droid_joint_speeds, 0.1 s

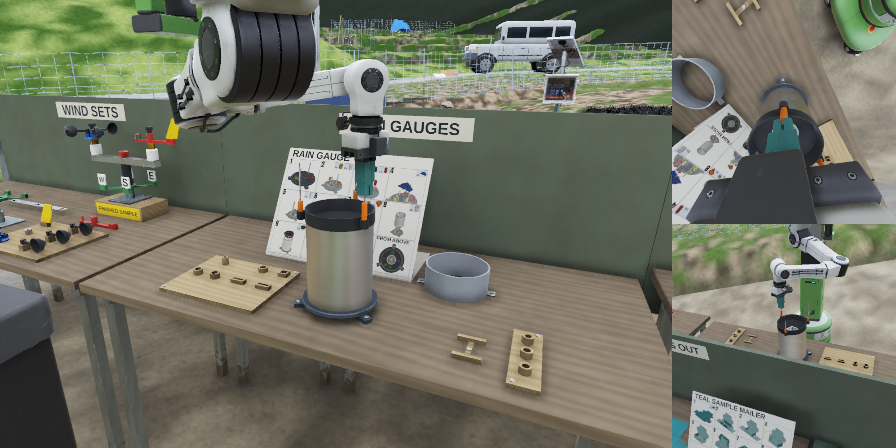R joints -56 78 86 111 -80 -98 62, 736 0 307, 0 0 -100, -90 43 0, 2. Torso joints 542. Base. Camera -146 -288 548, 88 35 -33, 37 -93 0

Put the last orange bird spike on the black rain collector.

[-0.01, -0.03, 0.03, -0.01, 0.04, 0.02, 0.02, 1.00, 0.000, 0.000, 0.000, 0.00]
